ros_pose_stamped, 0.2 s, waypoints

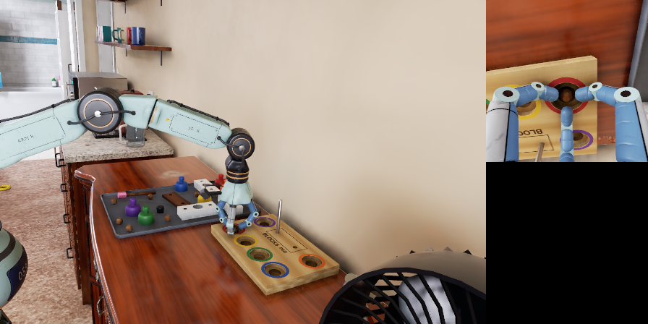R 660 -101 985, -1 0 -100, 45 89 0, 27, tips 0 -22 132, 18 11 132, -18 10 132. Base. Camera 394 -999 1480, 28 91 -30, 96 -28 6
pose: {position: {x: 0.6604, y: -0.1008, z: 0.9846}, orientation: {x: -0.230, y: -0.973, z: 0.001, w: 0.003}}
gripper: {position: 0.0267}
thumb: {thumb_x: 0.0000, thumb_y: -0.0219, thumb_z: 0.1320}
index: {index_x: 0.0183, index_y: 0.0109, index_z: 0.1323}
middle: {middle_x: -0.0181, middle_y: 0.0105, middle_z: 0.1323}
base: {forward: 0.0000, left: 0.0000, turn_left: 0.000}

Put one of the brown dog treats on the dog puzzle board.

pose: {position: {x: 0.6604, y: -0.1008, z: 0.9861}, orientation: {x: -0.230, y: -0.973, z: 0.001, w: 0.003}}
gripper: {position: 0.0274}
thumb: {thumb_x: 0.0000, thumb_y: -0.0218, thumb_z: 0.1329}
index: {index_x: 0.0189, index_y: 0.0112, index_z: 0.1329}
middle: {middle_x: -0.0190, middle_y: 0.0111, middle_z: 0.1328}
